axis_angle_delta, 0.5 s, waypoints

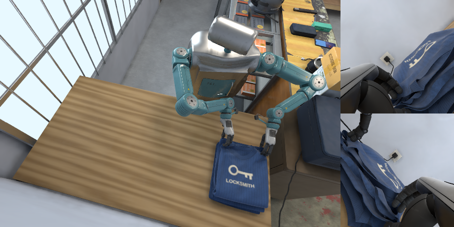R 477 41 67, 43 -10 -90, 90 12 42, 32, tips 15 23 124, 21 71 125, 4 71 125. L 523 255 68, 43 -10 -90, -88 16 -44, 32, tips 15 -24 124, 21 -71 125, 4 -71 125. Base. Camera 854 -309 1045, -49 2 -87, -2 100 4

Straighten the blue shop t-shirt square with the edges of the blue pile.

right position: -0.4 0.1 0.4; rotation: 0.28 0.96 0.01 1.9; gripper: 3.2; thumb: 0.0 0.0 0.0; index: 0.0 0.1 0.0; middle: 0.0 0.0 0.0
left position: -0.5 0.1 0.5; rotation: 0.30 0.95 0.01 1.7; gripper: 3.1; thumb: 0.0 0.0 0.0; index: 0.0 0.1 0.0; middle: 0.0 0.0 0.0
base: 0.0 0.0 0.0
